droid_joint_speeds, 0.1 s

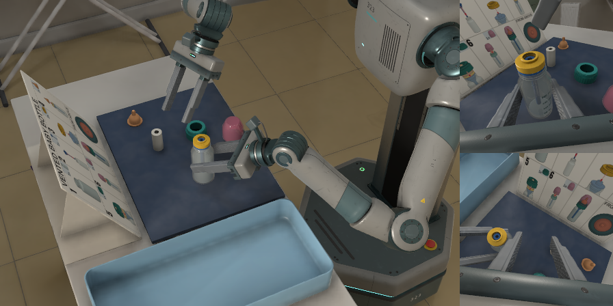R joints 83 23 -62 101 -120 94 48, 720 -41 186, 54 20 -82, 35 -94 0, 58. L joints 46 31 -39 113 -127 60 6, 698 41 79, 57 -67 -47, -76 -65 0, 56. Torso joints 647. Base. Camera 1199 1148 1391, -32 -61 -73, -88 47 -1

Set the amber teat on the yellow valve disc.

[-0.17, 0.35, 0.03, 0.01, -0.06, -0.16, -0.14, 0.55, 0.00, 0.00, 0.00, 0.00, 0.00, 0.00, 0.00, 0.63, 0.000, 0.000, 0.000, 0.00]
